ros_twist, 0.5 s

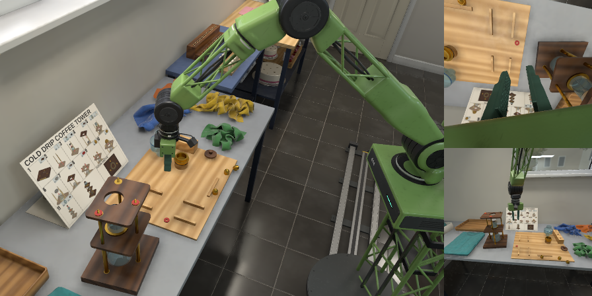R 934 74 289, 0 1 -100, -7 100 1, 29. Base. Camera 816 1062 1189, -4 -78 -63, -99 -3 10

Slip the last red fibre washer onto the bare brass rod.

twist: {linear: {x: -0.002, y: -0.004, z: -0.229}, angular: {x: -0.01, y: 0.00, z: 0.00}}
gripper: {position: 0.029}
cmd_vel: {linear: {x: 0.000, y: 0.000}, angular: {z: 0.000}}
